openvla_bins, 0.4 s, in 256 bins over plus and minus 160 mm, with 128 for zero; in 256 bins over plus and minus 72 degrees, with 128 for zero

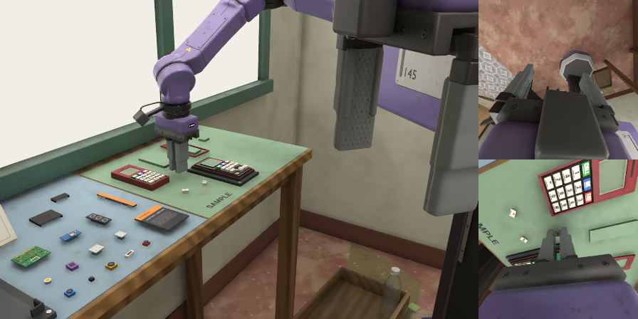R -142 14 1041, -1 93 37, -78 -24 58, 13. L 102 -1 291, -1 93 37, -29 -36 89, 94. Base. Camera 432, 1 -93 -37

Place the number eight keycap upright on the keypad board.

165 115 124 128 175 147 26 128 128 128 128 128 128 255 128 128 128
